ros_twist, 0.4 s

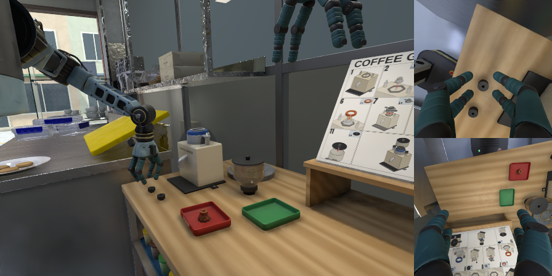R 564 -78 389, 0 0 -100, 0 100 0, 112, tips 19 -66 131, 19 66 131, -19 66 131, -19 -66 131. L 326 428 53, -5 7 -100, 85 53 -1, 33, tips 19 25 131, 19 -25 131, -19 -25 131, -19 25 131. Base. Camera 256 -387 324, 35 92 -18, 93 -36 -6

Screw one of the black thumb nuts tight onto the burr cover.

right_twist: {linear: {x: 0.000, y: 0.000, z: 0.000}, angular: {x: 0.00, y: 0.00, z: 0.00}}
right_gripper: {position: 0.112}
right_thumb: {thumb_x: 0.000, thumb_y: 0.000, thumb_z: 0.000}
right_index: {index_x: 0.000, index_y: 0.000, index_z: 0.000}
right_middle: {middle_x: 0.000, middle_y: 0.000, middle_z: 0.000}
right_ring: {ring_x: 0.000, ring_y: 0.000, ring_z: 0.000}
left_twist: {linear: {x: 0.002, y: 0.002, z: -0.003}, angular: {x: 0.00, y: 0.00, z: 0.00}}
left_gripper: {position: 0.033}
left_thumb: {thumb_x: 0.000, thumb_y: 0.000, thumb_z: 0.000}
left_index: {index_x: 0.000, index_y: 0.000, index_z: 0.000}
left_middle: {middle_x: 0.000, middle_y: 0.000, middle_z: 0.000}
left_ring: {ring_x: 0.000, ring_y: 0.000, ring_z: 0.000}
cmd_vel: {linear: {x: 0.000, y: 0.000}, angular: {z: 0.000}}
